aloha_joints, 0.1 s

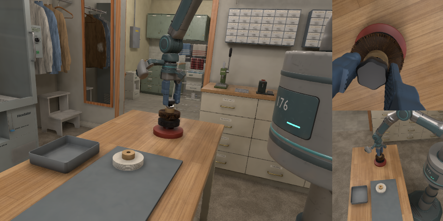R joints 54 67 81 0 32 8, 399 -508 969, 0 0 -100, 88 47 0, 40. Torso joints 464. Base. Camera 486 474 1202, -9 -96 -26, -100 7 7
[0.943, 1.162, 1.415, 0.000, 0.555, 0.139, 0.45, 0.464, 0.000, 0.000, 0.000]

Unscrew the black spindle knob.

[0.944, 1.147, 1.449, -0.005, 0.545, -0.391, 0.34, 0.464, 0.000, 0.000, 0.000]
